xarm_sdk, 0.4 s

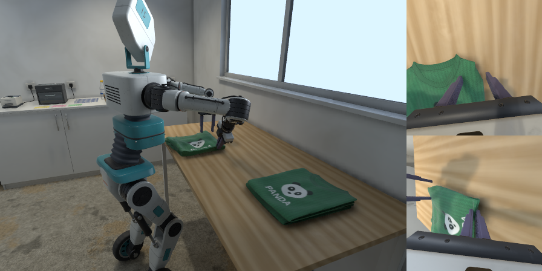R 458 -160 816, 20 54 -82, -28 -77 -57, 8. L 580 82 826, -5 2 -100, 94 -35 -5, 70. Base. Camera -437 -1062 1338, 61 71 -34, 76 -65 0
right.set_servo_cartesian([458.1, -160.0, 815.7, -145.0, -0.1, -20.0])
right.set_gripper_position(53)
left.set_servo_cartesian([580.2, 81.7, 825.7, -177.2, -0.1, 69.7])
left.set_gripper_position(463)
base.move(0.0, 0.0, 0.0)

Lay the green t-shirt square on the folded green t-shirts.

right.set_servo_cartesian([458.0, -160.2, 815.2, -145.0, -0.1, -20.0])
right.set_gripper_position(52)
left.set_servo_cartesian([579.8, 82.0, 807.8, -176.2, 0.0, 69.7])
